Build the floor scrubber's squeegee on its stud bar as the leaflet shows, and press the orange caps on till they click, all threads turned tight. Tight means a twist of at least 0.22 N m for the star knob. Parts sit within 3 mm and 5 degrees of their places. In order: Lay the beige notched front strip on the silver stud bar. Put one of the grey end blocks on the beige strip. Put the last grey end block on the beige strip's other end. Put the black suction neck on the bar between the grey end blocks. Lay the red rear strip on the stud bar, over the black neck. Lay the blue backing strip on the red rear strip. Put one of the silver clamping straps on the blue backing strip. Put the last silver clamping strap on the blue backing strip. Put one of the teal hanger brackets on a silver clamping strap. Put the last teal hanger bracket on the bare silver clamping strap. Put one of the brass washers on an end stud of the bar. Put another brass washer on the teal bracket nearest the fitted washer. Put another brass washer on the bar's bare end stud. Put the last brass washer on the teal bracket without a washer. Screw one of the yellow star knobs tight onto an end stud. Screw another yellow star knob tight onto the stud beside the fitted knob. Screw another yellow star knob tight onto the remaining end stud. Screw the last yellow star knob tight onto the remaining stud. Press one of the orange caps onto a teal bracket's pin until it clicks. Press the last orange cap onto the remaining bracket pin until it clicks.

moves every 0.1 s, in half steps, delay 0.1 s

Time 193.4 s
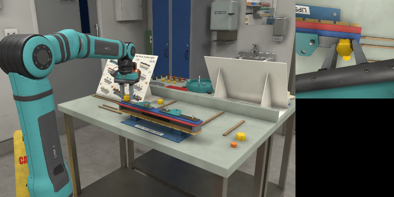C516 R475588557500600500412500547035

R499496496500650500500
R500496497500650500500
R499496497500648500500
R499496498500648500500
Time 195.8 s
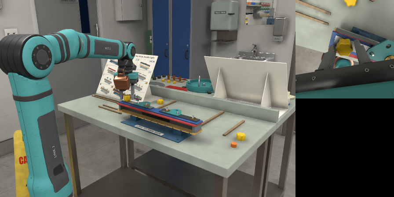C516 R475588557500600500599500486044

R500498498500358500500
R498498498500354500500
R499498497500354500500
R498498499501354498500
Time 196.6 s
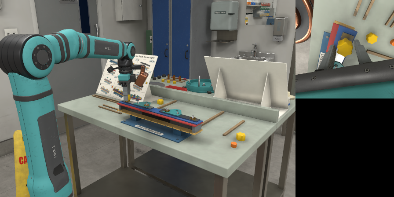C516 R475588557500600500503500600044

R500498498500354500500
R499496498500354500500
R499496497502352501500
R498498499502352501500
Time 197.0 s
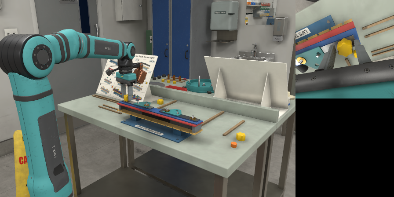C516 R475588557500600499428501570044

R499498498501352502500
R499498498500354500500
R500498498500354500500
R500498498500354500500
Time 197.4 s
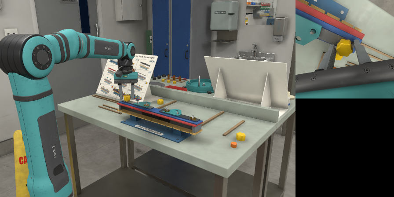C516 R475587557500600500400500494044

R500498498500352500500
R501498498500352500500
R500498500500352500500
R499498499500354500500
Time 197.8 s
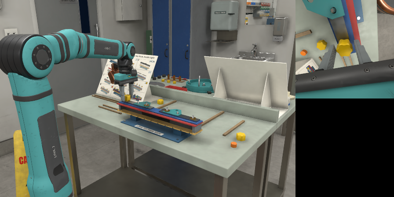C516 R475587557500600500438500422044

R499498498500354500500
R499498498500354500500
R500498498500354500500
R500498498498352500500
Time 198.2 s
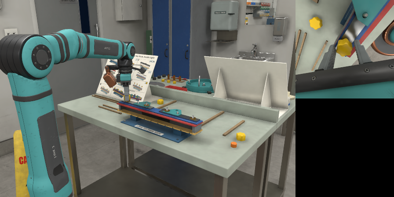C516 R475587557500600501516500401044

R499498498498360499500
R498498499500398500500
R498498499
R499498499500480500500
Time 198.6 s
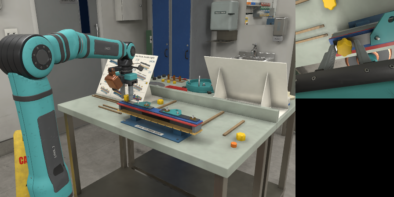C516 R475588557500600500574500433044

R500498497500496500460
R499498498500500500460
R500498497500500500465
hold
R500498497500508500500
R500498497500548500500
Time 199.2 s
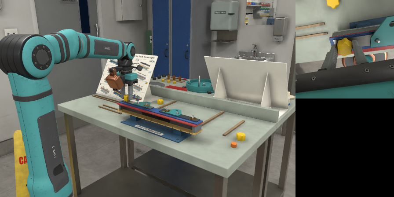C516 R475588557500600500580500440035

R500498497500592500500
R500498497500628500500
R501498498500642500500
R501498498500648500500
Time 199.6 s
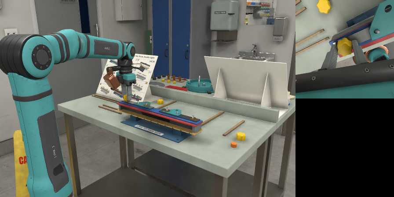C516 R475588557500600500551500414035

R501498498500648500500
R500498498500648500500
R502498496500648500500
R501498496500650500500
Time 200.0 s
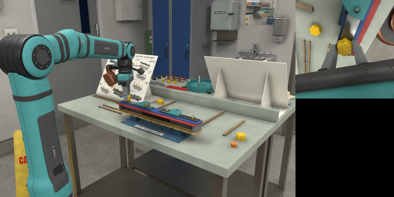C516 R475588557500600500471500404035

R501496497500650500500
R502496496500650500500
R501496496500648500500
R500496496500648500500
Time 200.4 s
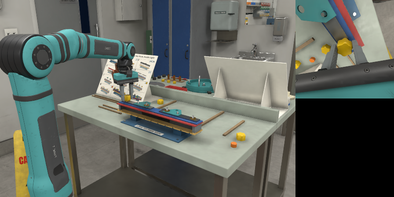C516 R475588557500600500409500458035

R501496496500648500500
R500496496500650500500
R499496496500650500500
R500496496500648500500
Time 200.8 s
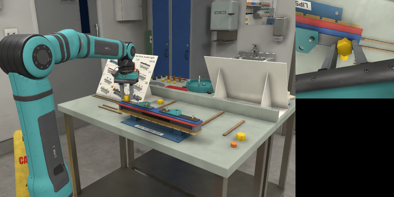C516 R475588557500600500408500538035

R499496496500648500500
R498496496500648500500
R498496496500650500500
R499496497500650500500
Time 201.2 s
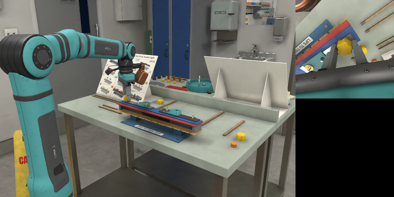C516 R475588557500600500457500590035

R499496496500648500500
R498496496500648500500
R499496496500648500500
R499496498500648500500
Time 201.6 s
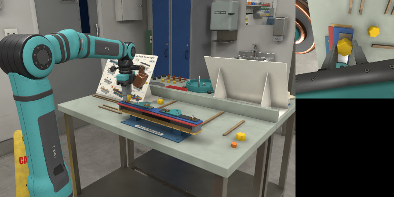C516 R475588557500600500538500592035

R499496498500648500500
R500496497500648500500
R499496497500640500500
R500496498500602500500
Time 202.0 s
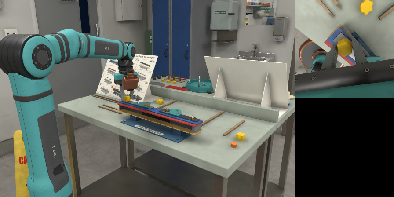C516 R475588557500600500594500533035

hold
hold
hold
hold
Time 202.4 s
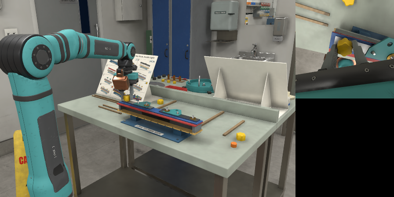C516 R475588557500600500598500479035

hold
R500496498500500500510
R500496498500500500509
R500496498
hold
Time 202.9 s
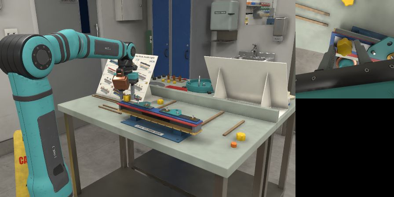C516 R475588557500600500598500479044

R500498498500474500500
R500498498500430500500
R500498498500388500500
R500498498500364500500
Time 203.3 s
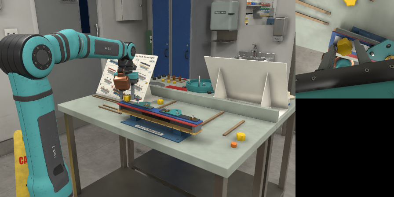C516 R475588557500600500600500491044

R498498498500356500500
R498498499500354500500
R498498499501352498500
R498498499501352498500
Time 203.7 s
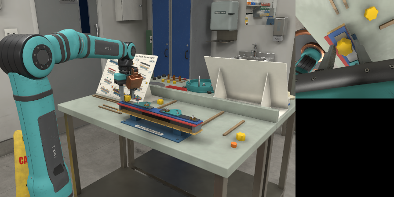C516 R475588557500600500577501564044

R500496497502352499500
R499496498500354500500
R500498498500354500500
R500498498500354500500
